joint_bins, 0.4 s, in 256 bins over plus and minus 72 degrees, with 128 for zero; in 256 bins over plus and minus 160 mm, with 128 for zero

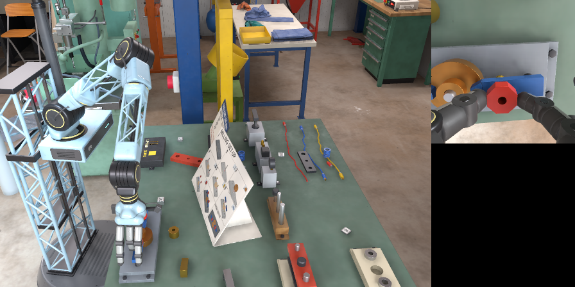R joints 8 51 -55 102 51 52 -1, 522 -502 95, 1 -6 -100, 9 -99 6, 34, tips 0 -31 175, 30 94 176, 0 26 178, -30 94 176. Torso joints 557. Base. Camera 961 -1431 1103, -13 84 -53, 99 14 -2

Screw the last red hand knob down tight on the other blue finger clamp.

122 138 116 125 136 140 190 31 128 129 128 128 128 128 128 128 128 128 128 128 129 128 128 128
